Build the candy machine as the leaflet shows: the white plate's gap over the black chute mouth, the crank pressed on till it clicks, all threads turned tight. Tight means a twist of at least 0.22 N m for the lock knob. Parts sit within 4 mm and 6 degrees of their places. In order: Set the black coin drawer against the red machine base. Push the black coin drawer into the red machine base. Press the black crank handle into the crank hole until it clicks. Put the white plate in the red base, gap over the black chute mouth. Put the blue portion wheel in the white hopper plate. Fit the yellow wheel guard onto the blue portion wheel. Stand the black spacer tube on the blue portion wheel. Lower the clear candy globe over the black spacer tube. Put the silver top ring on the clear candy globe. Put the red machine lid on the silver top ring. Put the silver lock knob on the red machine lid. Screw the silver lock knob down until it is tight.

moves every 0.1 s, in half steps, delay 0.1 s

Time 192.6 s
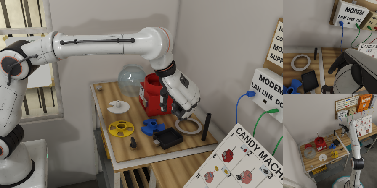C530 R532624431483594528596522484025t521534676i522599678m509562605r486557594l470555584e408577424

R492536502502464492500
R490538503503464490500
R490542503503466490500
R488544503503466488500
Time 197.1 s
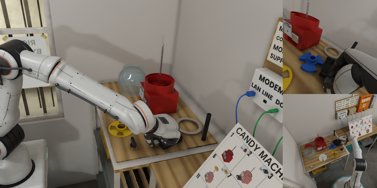C530 R521666441494596527583490555008t521544676i522585678m509562602r486557591l470556581e404575422

R494460502m500500495r500500496l501501496
R479448511498502500500r499500496
R461448522498504502500m500500496r499501496l500501497
R444456535498506504500m500500496r500501496l500501497
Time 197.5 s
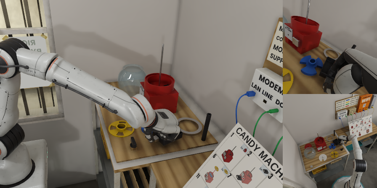C530 R518658443494596527584490554008t521544676i522584678m509562597r486557586l470557577e397573424

R430468546498506506500
R423472554496508506500m500500496r500501497l500501497
R421472562496510508500
R424476570496510508500m500501497r499502498
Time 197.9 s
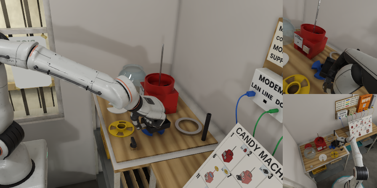C530 R503651453492596525587495548008t521544676i522584678m509562592r486558582l470558573e378570428

R430480574497512510500
R436482577497512510500m500502498r499502498l500501499
R438484583497512510500
R442488585497514512500
